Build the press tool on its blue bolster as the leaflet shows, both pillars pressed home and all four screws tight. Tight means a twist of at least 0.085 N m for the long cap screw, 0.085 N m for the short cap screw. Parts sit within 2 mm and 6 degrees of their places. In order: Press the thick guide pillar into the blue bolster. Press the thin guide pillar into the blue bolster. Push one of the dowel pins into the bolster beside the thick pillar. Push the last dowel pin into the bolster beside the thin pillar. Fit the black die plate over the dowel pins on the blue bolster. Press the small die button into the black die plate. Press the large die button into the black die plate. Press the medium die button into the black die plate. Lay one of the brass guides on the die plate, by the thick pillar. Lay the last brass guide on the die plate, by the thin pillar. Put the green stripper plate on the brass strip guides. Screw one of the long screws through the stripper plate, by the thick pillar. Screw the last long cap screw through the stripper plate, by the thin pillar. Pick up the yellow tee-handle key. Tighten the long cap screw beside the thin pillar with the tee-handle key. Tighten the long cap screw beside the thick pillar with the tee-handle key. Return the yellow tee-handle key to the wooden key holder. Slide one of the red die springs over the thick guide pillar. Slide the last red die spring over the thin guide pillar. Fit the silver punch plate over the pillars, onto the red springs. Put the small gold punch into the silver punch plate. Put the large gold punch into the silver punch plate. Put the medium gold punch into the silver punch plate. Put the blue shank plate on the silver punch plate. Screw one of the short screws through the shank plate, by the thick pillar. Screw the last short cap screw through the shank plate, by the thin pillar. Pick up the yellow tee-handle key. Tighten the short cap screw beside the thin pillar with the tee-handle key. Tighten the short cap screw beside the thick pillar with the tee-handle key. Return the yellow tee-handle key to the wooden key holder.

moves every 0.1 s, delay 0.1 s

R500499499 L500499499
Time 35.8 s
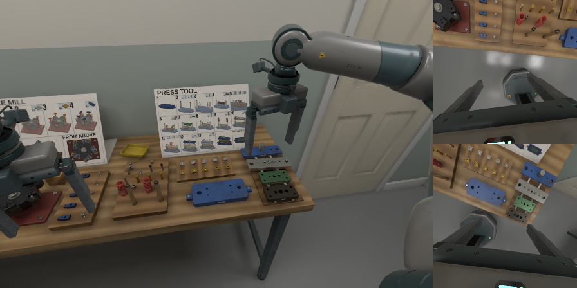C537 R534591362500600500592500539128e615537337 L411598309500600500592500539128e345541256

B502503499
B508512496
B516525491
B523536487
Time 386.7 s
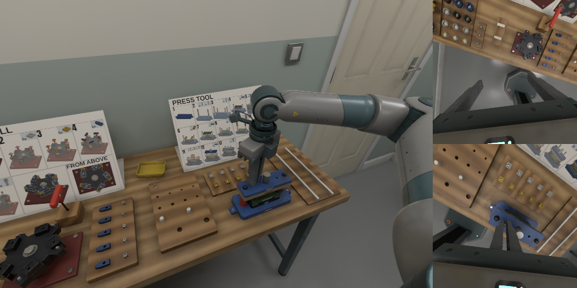C537 R526621356500600500571500570009e610559344 L371578265500600499568500573128e334542196

R501505499
R501505499
R501505499
R501505499
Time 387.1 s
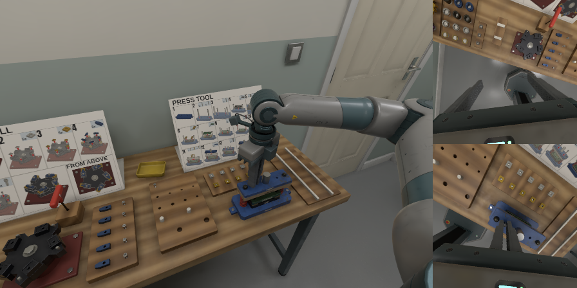C537 R526624356500600500571500570009e610561344 L371578265500600499568500573128e334542196

hold
R501499499
hold
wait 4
R500500499500522500500
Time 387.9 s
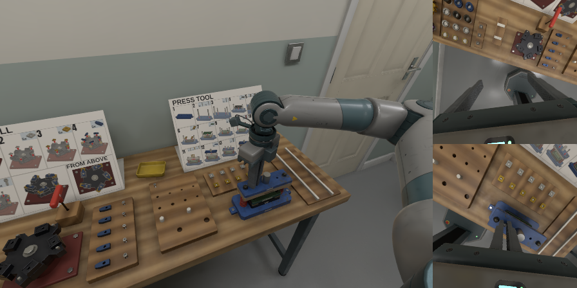C537 R526624356500600500571500570009e610561343 L371578265500600499568500573128e334542196

R500500499500545500500
R500500499500561500500
R500500499500565500500e499500501
R500500499500565500500
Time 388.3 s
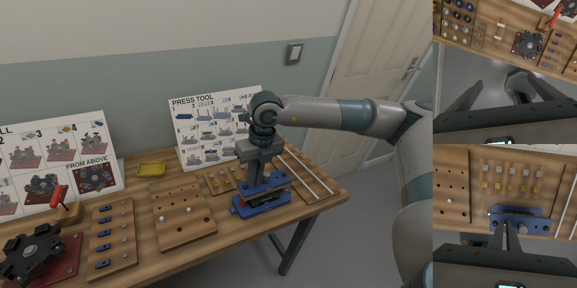C537 R526624356500600500599500513009e610561344 L371578265500600499568500573128e334542196

R500500499500565500500
R500500499500565500500
R500500499500566500500e499499501
R500500499500566500500
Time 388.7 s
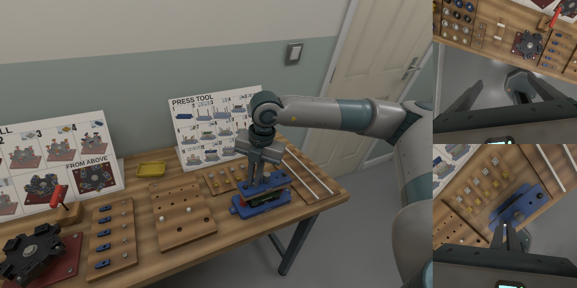C537 R526624356500600500577500436009e610561344 L371578265500600499568501573128e334542196

R500500499500566500500
R500500499500565500500
R500500499500565500500
R500500499500565500500e498499501
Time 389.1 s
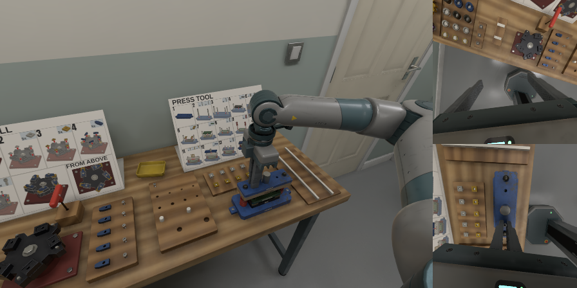C537 R526624356500600500505500400009e610561344 L371577265500600499568500573128e334542196

R500500499500566500500
R500500499500566500500
R500500499501566500500
R500500499501565500500e498499501
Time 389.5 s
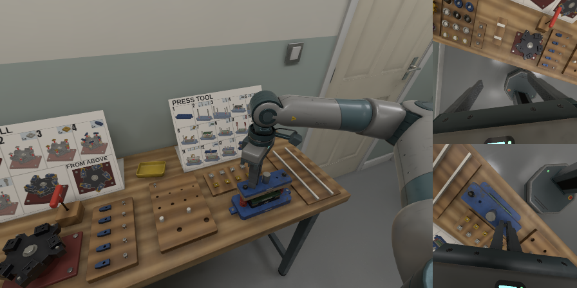C537 R526624356500600500430500429009e610562344 L371578265500600499568500573128e334542196

R500500499500565500500
R500500499500565500500
R500500499500566500500
R500500499500566500500
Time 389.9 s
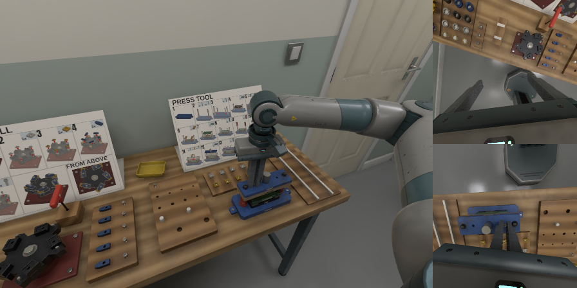C537 R526624356500600500400500503009e610561344 L371578265500600499568500573128e334542196

R500500499500566500500e498498501
R500500499500565500500
R500500499500565500500
R500500499500564500500
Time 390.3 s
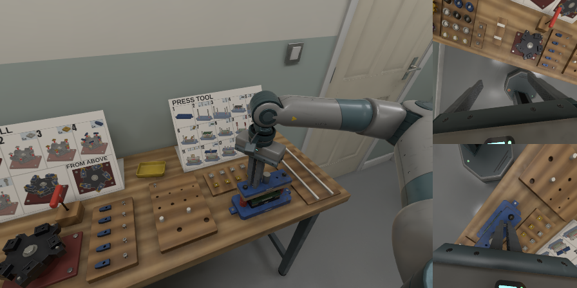C537 R526624356500600500434500575009e610561344 L371578265500600499568500573128e334542196

R500500499500547500500
R500500499500525500510
R500500499500508500506
hold
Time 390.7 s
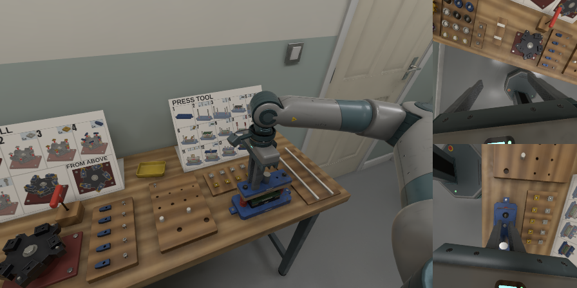C537 R526624356500600500471500596015e610562344 L371578265500600499568500573128e334542196

hold
R501499500500498500500
R501494500500481500500
R501488499500458500500
